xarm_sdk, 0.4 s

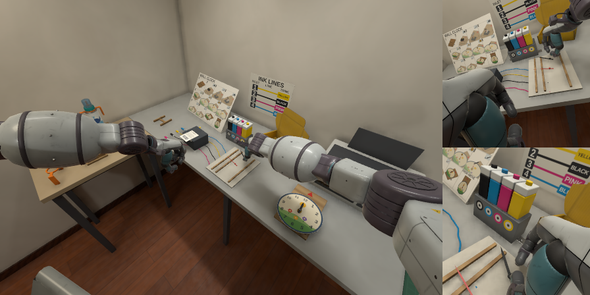R 857 181 39, 5 26 -97, 100 0 5, 2, tips 24 42 133, 27 74 135, 9 54 92. L 551 402 166, -1 -13 -99, -100 0 1, 4, tips 24 -40 133, 26 -76 136, 9 -54 93. Base. Camera 151 33 718, 69 29 -66, 39 -92 0
right.set_servo_cartesian([856.8, 180.8, 38.6, 176.8, -14.8, 91.0])
right.set_gripper_position(15)
right.move_thumb(24.3, 41.7, 133.2)
right.move_index(26.8, 74.5, 135.3)
right.move_middle(9.0, 54.0, 92.5)
left.set_servo_cartesian([550.8, 401.9, 165.7, 179.6, -7.4, -89.7])
left.set_gripper_position(29)
left.move_thumb(24.0, -40.3, 133.1)
left.move_index(26.4, -75.8, 135.6)
left.move_middle(8.8, -53.9, 92.8)
base.move(0.0, 0.0, 0.0)

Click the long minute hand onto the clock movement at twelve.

right.set_servo_cartesian([860.6, 186.3, 11.6, 176.5, -14.7, 90.6])
right.set_gripper_position(16)
right.move_thumb(24.3, 41.3, 133.1)
right.move_index(26.9, 74.9, 134.9)
right.move_middle(9.0, 54.0, 92.6)
left.set_servo_cartesian([550.4, 401.8, 165.8, 179.6, -7.4, -89.7])
left.set_gripper_position(31)
left.move_thumb(24.0, -39.5, 133.0)
left.move_index(26.7, -75.6, 135.5)
left.move_middle(8.8, -54.0, 92.3)
base.move(-0.2, -0.2, 0.0)
